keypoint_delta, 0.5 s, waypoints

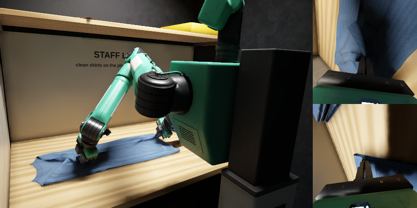R 23 463 1236, -39 71 59, 38 70 -60, 4. L -311 453 878, -37 83 41, 57 55 -61, 2. Base. Camera 493, 1 21 98, 100 -4 0

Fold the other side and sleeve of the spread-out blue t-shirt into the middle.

R500500500495490508505510492 L501500500509509489490491509
